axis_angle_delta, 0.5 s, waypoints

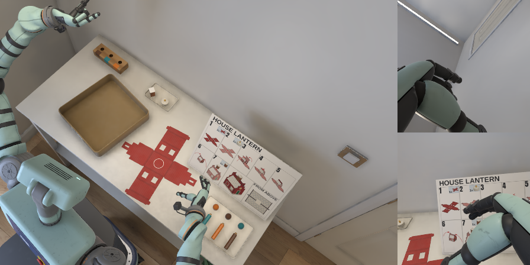R 476 -247 306, 15 76 -63, 98 -20 -1, 81, tips 13 -10 103, 18 89 104, 3 90 105. L 580 300 673, 95 -21 24, 28 92 -28, 61, tips 13 11 103, 13 -89 104, 5 -36 63. Base. Camera 171 -456 1549, 35 24 -91, 69 -72 7

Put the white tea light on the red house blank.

right position: 0.0 0.0 0.0; thumb: 0.0 0.0 0.0
left position: 6.2 -6.6 -10.2; rotation: 1.00 0.03 0.05 29.0; gripper: 6.1; thumb: 0.0 0.0 0.0; index: 0.1 0.0 0.0; middle: 0.0 0.0 0.0
